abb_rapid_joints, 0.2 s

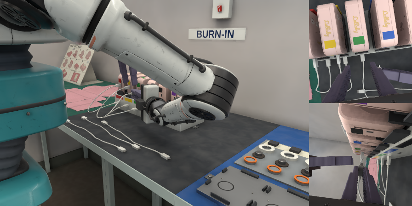R joints 55 27 -95 83 -139 -26 -72, 501 115 121, 32 95 2, -1 2 -100, 12. L joints 103 37 -108 96 -89 74 -123, 528 177 159, 18 0 -98, -2 -100 0, 50. Torso joints 387. Base. Camera -84 -599 349, 67 69 -28, 72 -70 0
T_ROB_R: MoveAbsJ [54.9,27.1,-95.3,82.6,-139.2,-25.6,-72.3], vmax, fine, tool0;
T_ROB_R: g_MoveTo 11.9;
T_ROB_L: MoveAbsJ [103.2,37.2,-107.6,96.2,-89.1,74.0,-122.7], vmax, fine, tool0;
T_ROB_L: g_MoveTo 49.9;
Set_torso [387.3];
Set_base [0.0,0.0,0.0];

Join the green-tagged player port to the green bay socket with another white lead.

T_ROB_R: MoveAbsJ [56.6,18.7,-96.3,73.2,-138.2,-26.1,-70.5], vmax, fine, tool0;
T_ROB_R: g_MoveTo 0.0;
T_ROB_L: MoveAbsJ [108.0,39.5,-105.5,97.5,-85.0,79.1,-124.5], vmax, fine, tool0;
Set_torso [388.4];
Set_base [0.1,0.0,0.0];
